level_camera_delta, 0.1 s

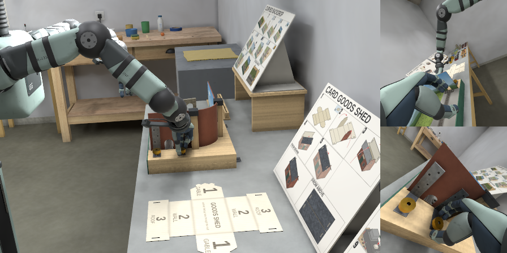R -54 523 1211, -3 99 10, 26 -9 96, 34, tips 13 16 104, 20 63 105, 5 62 105, -8 34 55. L -241 398 1422, -4 90 -44, -58 34 74, 39, tips 13 -13 105, 20 -65 106, 5 -65 106, -8 -34 56. Base. Camera 590, -2 35 94, 100 5 0

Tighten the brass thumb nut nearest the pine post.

R500501501500500500501t500500500i500500500m501501500r500500500 L500500500t500501500i500500500m500500500r500500500 B500500500
